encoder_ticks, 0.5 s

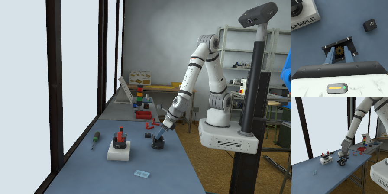R joints -52 27 129 -74 24 -56, 413 314 64, 48 -2 -88, -5 -100 0, 26. Torso joints 491. Base. Camera 295 1345 469, 19 -97 -18, -98 -20 6
1452,2354,3510,1211,2323,1407,26,491,0,0,2048

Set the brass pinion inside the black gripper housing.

1453,2364,3511,1182,2319,1436,0,491,0,0,2048
